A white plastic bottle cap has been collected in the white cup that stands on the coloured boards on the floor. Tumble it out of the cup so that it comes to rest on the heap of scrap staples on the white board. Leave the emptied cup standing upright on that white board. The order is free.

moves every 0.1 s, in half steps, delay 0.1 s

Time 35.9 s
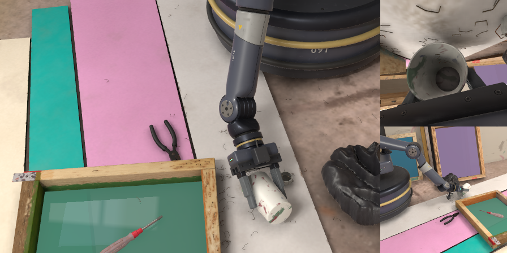C549 R525761415525545414590522538067e525664509

hold
hold
hold
hold
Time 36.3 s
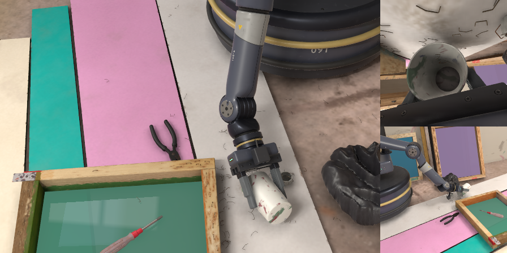C549 R525761415525545414590522538067e525664509

hold
hold
hold
hold
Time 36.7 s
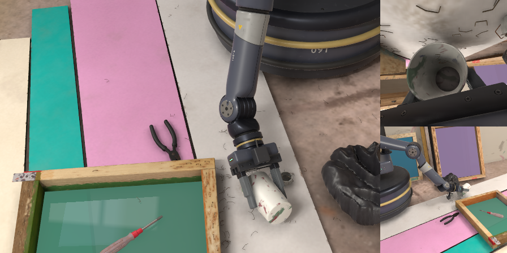C549 R525761415525545414590522538067e525664509

hold
hold
hold
hold
